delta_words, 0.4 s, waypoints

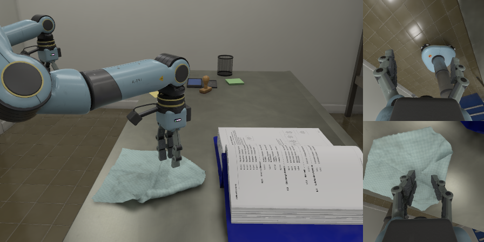R -27 419 710, -1 100 0, 48 0 -88, 34. L -515 386 1249, 0 100 0, 76 0 -65, 104. Camera 478, 0 40 92, 100 0 0

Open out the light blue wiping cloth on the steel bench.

R right 1 down 48 near 3 cw 1 L right 0
